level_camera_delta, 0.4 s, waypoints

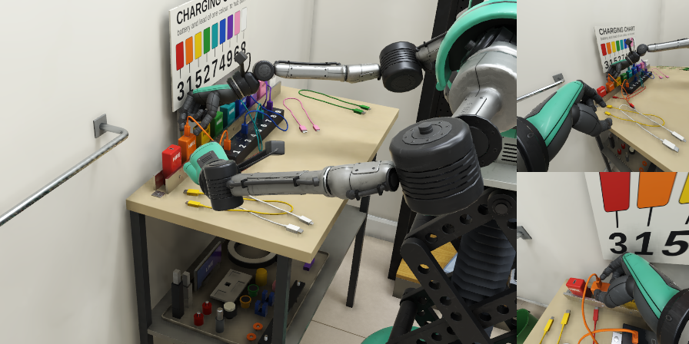R -137 636 1308, -36 68 -63, -89 -6 44, 12, tips 15 28 124, 15 66 126, 7 43 71, -10 41 64, -21 39 58. L -40 582 992, 20 78 59, 53 42 -73, 14, tips 15 -26 124, 15 -67 126, 6 -44 74, -10 -40 66, -21 -39 60. Base. Camera 744, 2 50 87, 100 -4 0

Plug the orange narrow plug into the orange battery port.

R513465517t500501500i500499500m500500503r500499502l500500502 L500500500500500500501t500500500i500500500m500501500r500500500l500500500 B500500500
